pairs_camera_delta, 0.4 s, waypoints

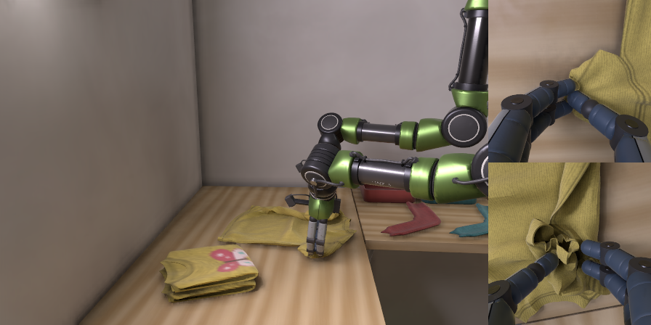R 223 135 1264, -5 97 25, 31 -23 92, 23, tips 0 -20 146, 12 20 147, -12 20 147. L 172 207 1043, -7 97 25, 31 -22 93, 0, tips 0 6 145, 12 -3 147, -12 -3 146. Base. Camera 467, -3 -97 -23

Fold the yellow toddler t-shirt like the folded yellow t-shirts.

R: position x=+0 y=+0 z=+0 grip=-16 thumb thumb_x=+0 thumb_y=+8 thumb_z=+0 index index_x=+0 index_y=-9 index_z=+0 middle middle_x=+0 middle_y=-8 middle_z=+0 | L: position x=+0 y=+0 z=+0 thumb thumb_x=+0 thumb_y=-28 thumb_z=-18 index index_x=+0 index_y=+25 index_z=-15 middle middle_x=+0 middle_y=+21 middle_z=-13 | base forward=+0 left=+0 turn_left=+0.0
